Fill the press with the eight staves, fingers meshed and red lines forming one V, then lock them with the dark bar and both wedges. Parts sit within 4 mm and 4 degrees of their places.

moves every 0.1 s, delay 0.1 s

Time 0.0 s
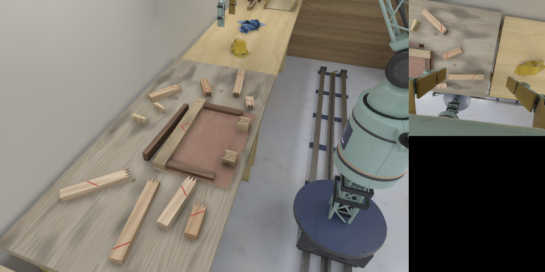C541 R526614602500600500533500594176e610477537

hold
B500504500
B500515500
B500529500
B500543500
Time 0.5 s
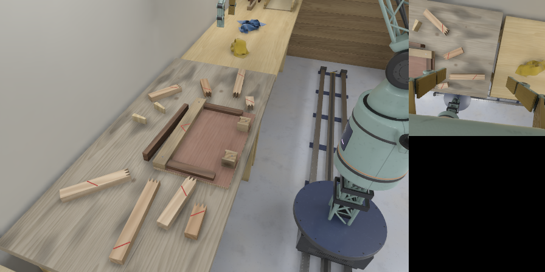C541 R525615599500600499533501594176e609477536

B500552501
B500557500
B500556500
B500551500
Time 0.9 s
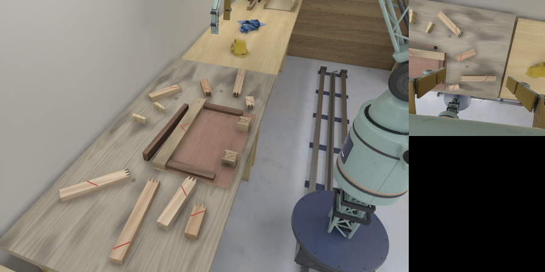C541 R519614581500600500533500594176e602477516

B500542501
B500529500
B500514500
hold
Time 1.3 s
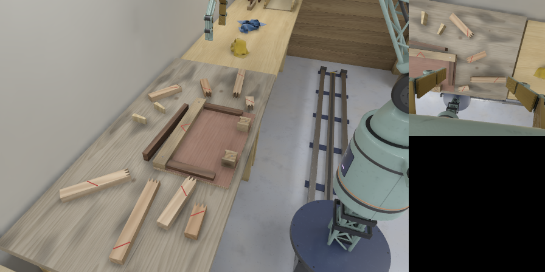C541 R512614562500600501533499594176e596477498

hold
hold
hold
hold
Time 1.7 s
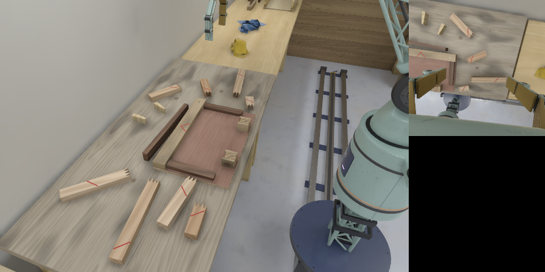C541 R512614563500600500533500594176e596477498

R494502499500497500460
R487505498500494500460
R474510495500489500460
R463514493500484500460
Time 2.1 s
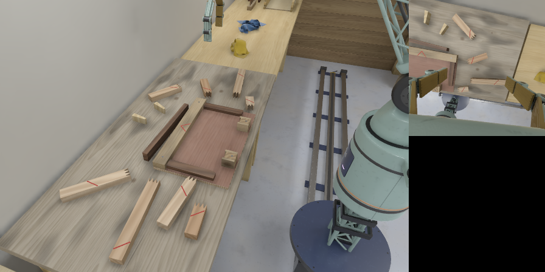C541 R509616562500600500528500596165e594478498

R450518492500478500460
R443521491500475500460
R440523490501474501460
R440523489501474502460
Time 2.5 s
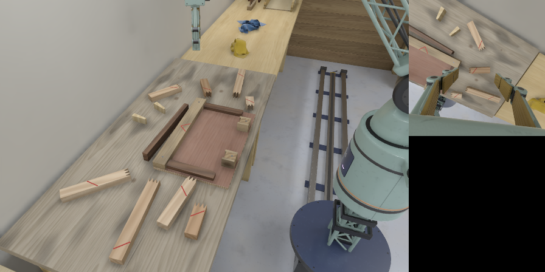C541 R487623558502600499495501600108e579488500

R440522489500473502464
R440522491500474502500
R446520491500477502500
R456516492501480502500
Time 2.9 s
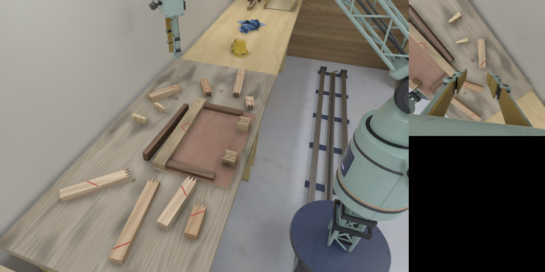C541 R463632553502600499458501591065e561505501

R469511495501486503500
R481507498500492503500
R492502500
R497500500500499502500
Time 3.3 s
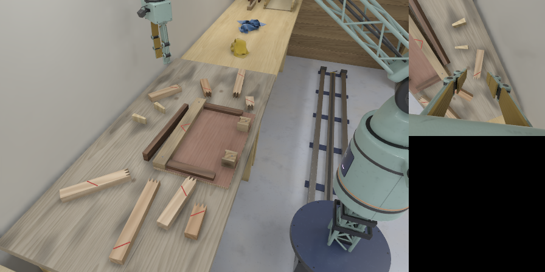C541 R451637551502600500442501582065e551516500

hold
hold
hold
hold
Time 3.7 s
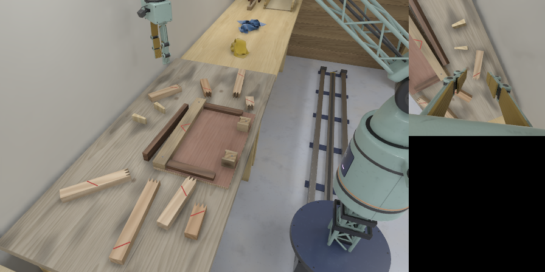C541 R451637551500600500442500582065e551516500

hold
hold
R500504500e500503500
R500510500e500509500
R500518500e500516500
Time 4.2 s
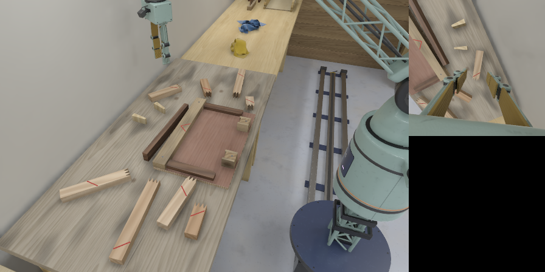C541 R451638551500600500442500582065e551516500

R500523500e500520500
R500525500e499521500
R500521500e500520500
R500519500e501519499
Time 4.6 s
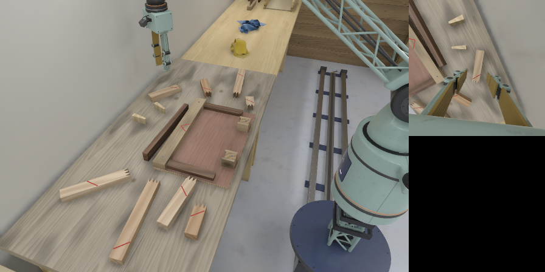C541 R451647551500600500442500582065e551524501

R500519500e501520499
R500521500e500521500
R500521500e500521500
R500520500e500520500
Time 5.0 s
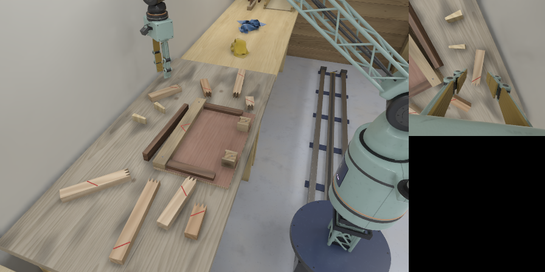C541 R451656551500600500442500582065e551533501

R500520500e500519499
R500519500e501519499
R500519500e501519499
R500520500e500520500
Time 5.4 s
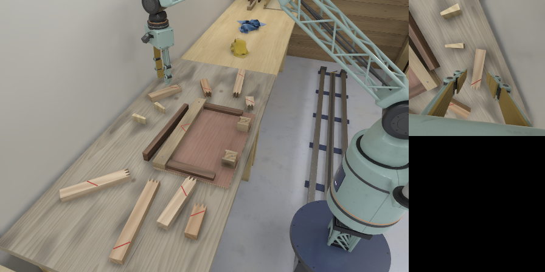C541 R451664551500600500442500582065e551541501

R500518500e501519499
R500513500e502518499
hold
R500501500
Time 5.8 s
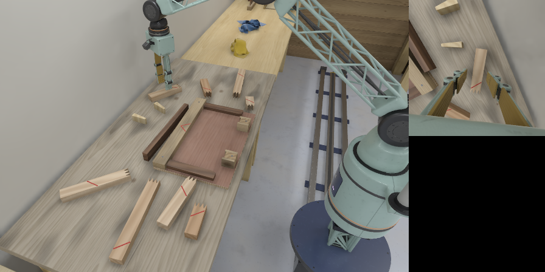C541 R451671551500600500442500582065e551549501

hold
hold
hold
R500504500
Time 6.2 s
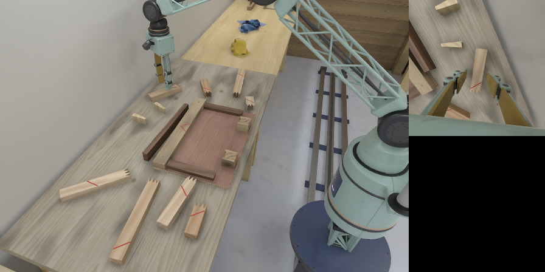C541 R451671551500600500442500582065e551550500

R499510501
R498518501
R497522501
R497520501
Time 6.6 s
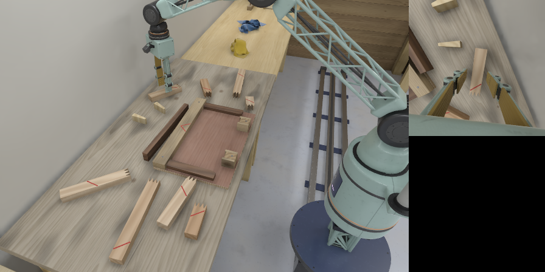C541 R450676551500600500442500582065e550551501

R498514501
R500506500
hold
hold
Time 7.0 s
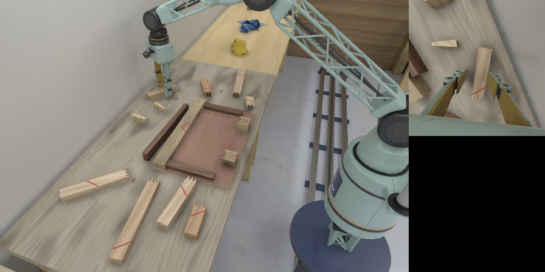C541 R449681552500600500442500582065e548554502

R500500500500500500460
R500501500500500500460
R500501500500500500460
hold
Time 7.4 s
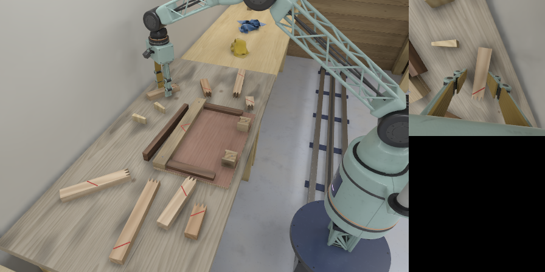C541 R449681552500600500442500582064e548554502

R500500499500500500460
R500500500500500500460
hold
R500500500
hold
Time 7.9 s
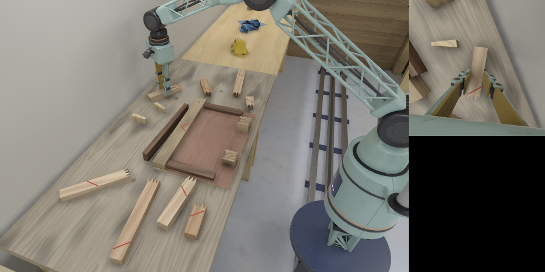C541 R449681552500600500442500582038e548554502

hold
R500494500
R500485500
R502472498500502500500
R504463496500506500500
R511463487500516500500
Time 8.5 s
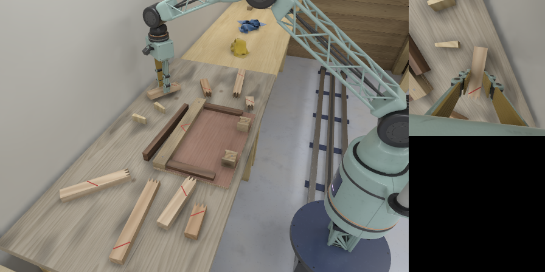C541 R450675551500600500443500582038e550552501

R518470479499526499500
R524481472499533499500
R527489470499537499500
R528496468499539499500
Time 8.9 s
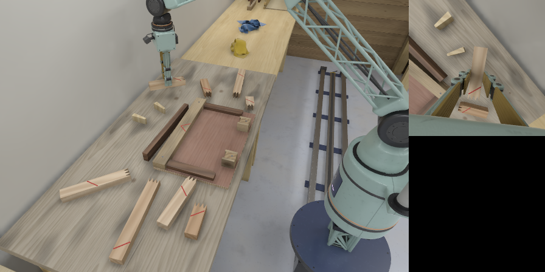C541 R456662544499600501474499597038e558539495

R528498468499539499500
R527499468499539498500
R527499468499538498500
R527499469499538499500
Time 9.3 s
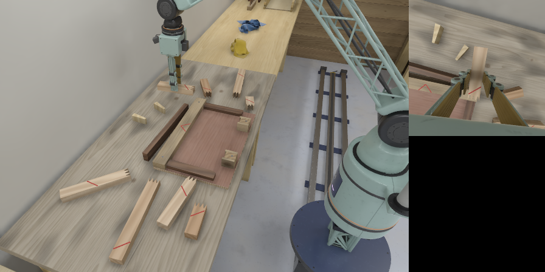C541 R469662530499600501531499595038e567526486

R528499468498539499500
R527499468498539499500
R527500469498539499500
R527500469499539499500
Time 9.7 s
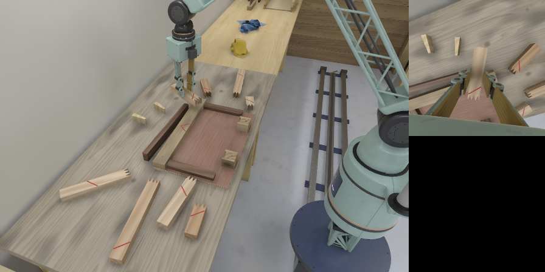C541 R480662517499600501578500563038e575517478

R528499468499539499500
R527500468499539499500
R527502469499538499500
R525505472498535499500
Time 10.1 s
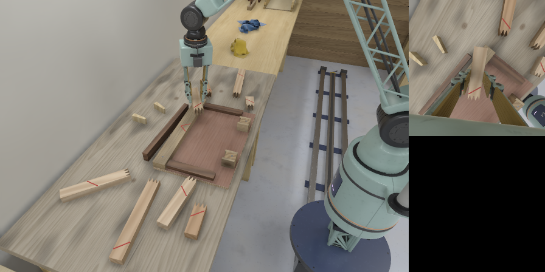C541 R492662504499600501600501510038e584509471

R520508478498528499500
R513510485498519499500
R506511492
R501509498499502499500
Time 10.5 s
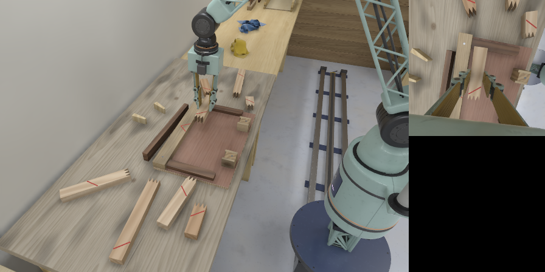C541 R501665494499600501595501468038e589505466

R499505500
R500502501
hold
hold
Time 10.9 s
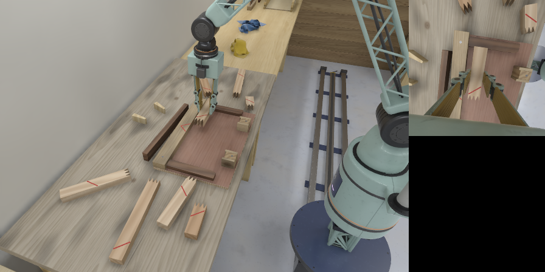C541 R501668494500600500594500467038e587506467

hold
R499505498501500500500
R498510496
R498515497
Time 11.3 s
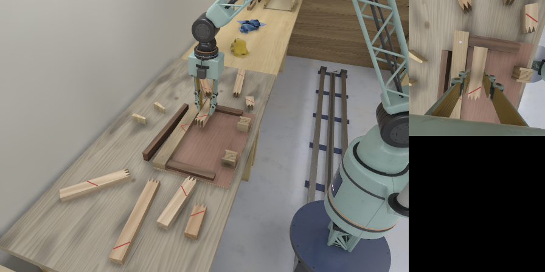C541 R501669493500600500594500467038e587506467

R500515500
R500515502
R501513502
R501510503
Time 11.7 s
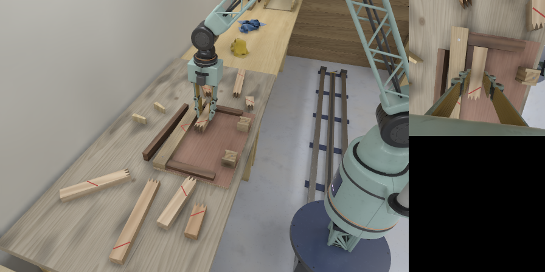C541 R501675493500600500594500467038e583509468

R501506503
hold
R500501500500500500510
R500501500500500500506
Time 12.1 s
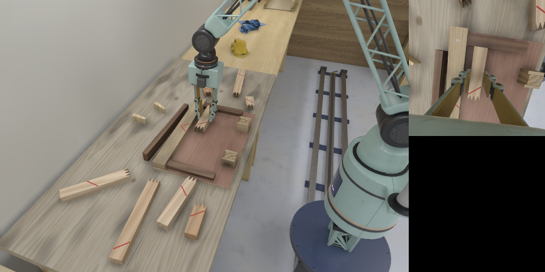C541 R501678494500600500594500467038e581510469

hold
hold
hold
hold
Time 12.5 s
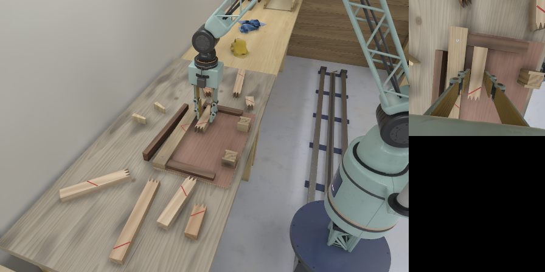C541 R501678494500600500594500467044e581510469

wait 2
R500493500
R500486499
R500478496
R498475491500501500521
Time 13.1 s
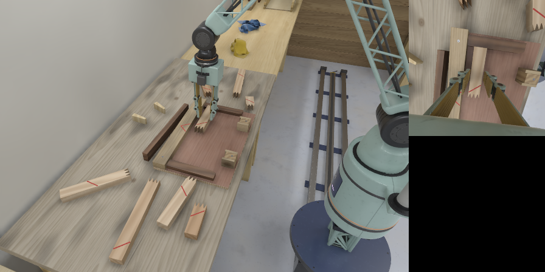C541 R501674494499600500594501467044e583509468

R494477476
R490483459500501499500
R487491446500501499500
R486496441
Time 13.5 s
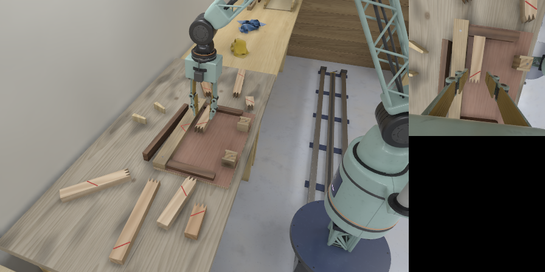C541 R499666484500600500594501466057e587505462

R486499439499502500500
R486501438499502500500
R486502438
R485502438498501500500
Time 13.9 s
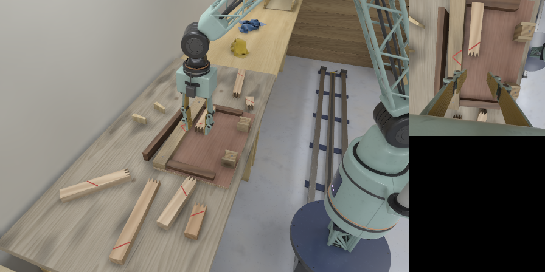C541 R494665459500600502593501463065e585505449

R485502439498502500500
R485502438
R485502438498501501500
R486502439498502501500
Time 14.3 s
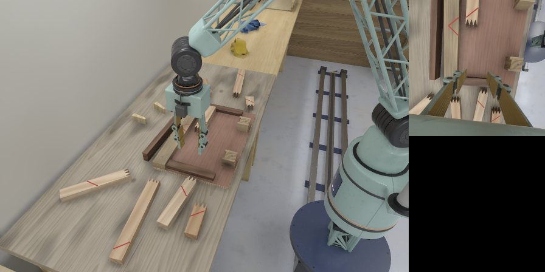C541 R487665430501600502592500461065e580508436

R485502439
R485502438497502500500
R485503438
R486506441498501501500
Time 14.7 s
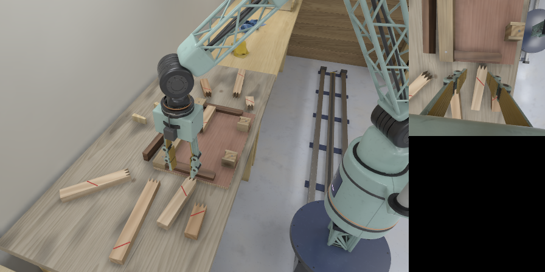C541 R482666404501600502591500458065e576512423

R488509449498501501500
R490512460498501501500
R493513477
R497512490
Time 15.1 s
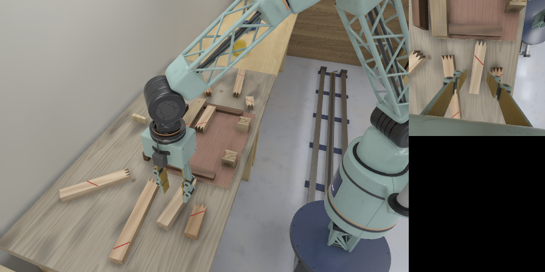C541 R478670384501600502590500457065e571518412

R499508499
hold
hold
hold
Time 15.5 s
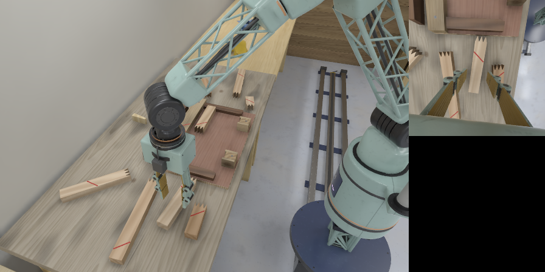C541 R477672383500600501590500457065e569519410

hold
R500504500
R499508499
R499515499
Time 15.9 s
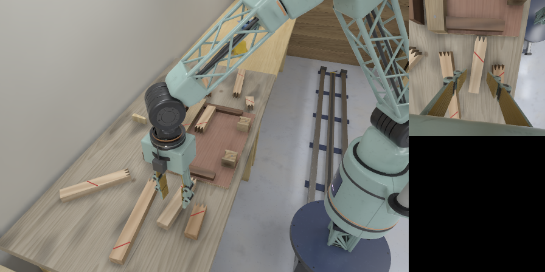C541 R477673383500600500590500457065e569519410

R499519500500501500500
R499517500
R499511500
R500504500
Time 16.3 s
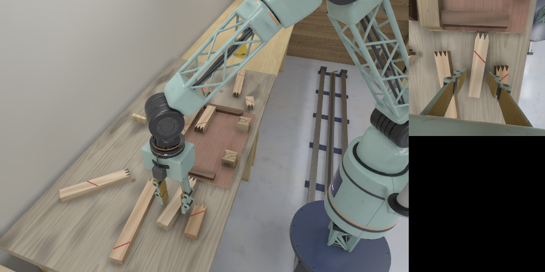C541 R477680383500600500590500457065e566522409

hold
hold
R500500500500500500460
R500501500500500500460
R500501500500500500460
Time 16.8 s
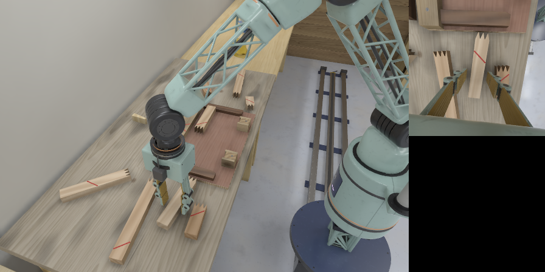C541 R477681383500600500590500457065e565523409

R500500500500500500460
R500500500500500500460
R500500500500500500461
hold
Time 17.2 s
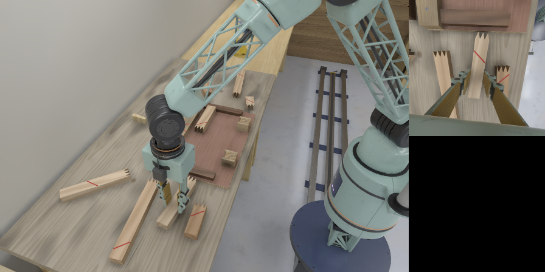C541 R477681383500600500590500457038e565523409

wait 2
R500493500
R500484500
R501470504
R502462511500499500500
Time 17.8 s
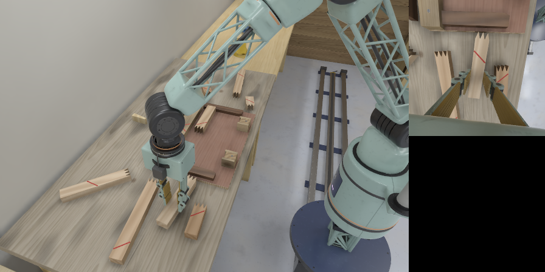C541 R477678383500600500590500457038e567522410

R504463528
R506471545500498499500
R508483559500497499500
R509491564500497499500
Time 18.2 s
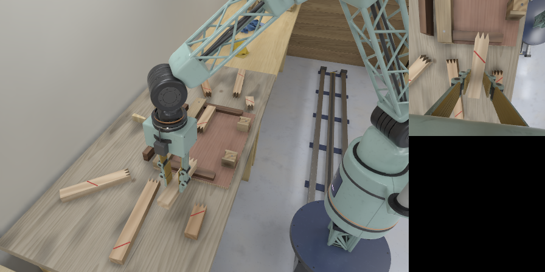C541 R478664394499600500591501458038e574514417

R508497565501497499500
R509500565502497499500
R509502565503497499500
R509504563503497500500
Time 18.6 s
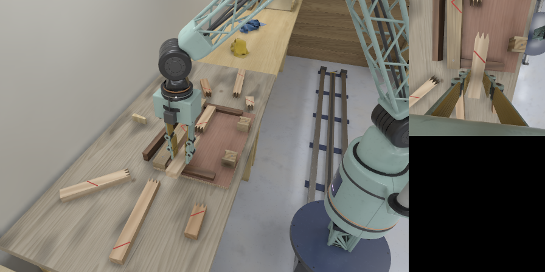C541 R481662421500600498593499463038e578510432

R507507553502497500500
R505510540
R502512522
R501512508
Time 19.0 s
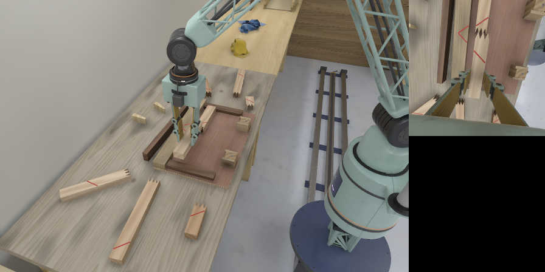C541 R484664443500600498594500466038e579509443

R500508501
R500503500
hold
R500500499
